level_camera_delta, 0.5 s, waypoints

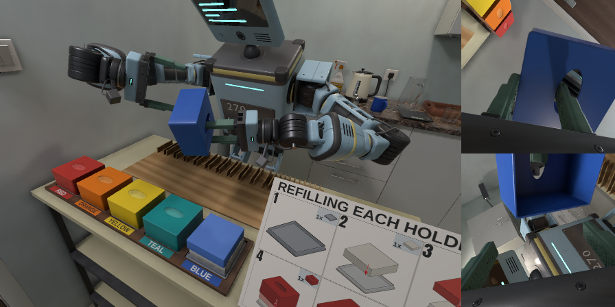R -138 140 591, 94 26 21, -29 94 16, 110. L -35 237 534, -98 13 15, -18 -89 -41, 47. Base. Camera 1339, 3 49 87, 100 -5 0

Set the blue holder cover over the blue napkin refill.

R500500500500500500500 L506550432513466439494 B500500500
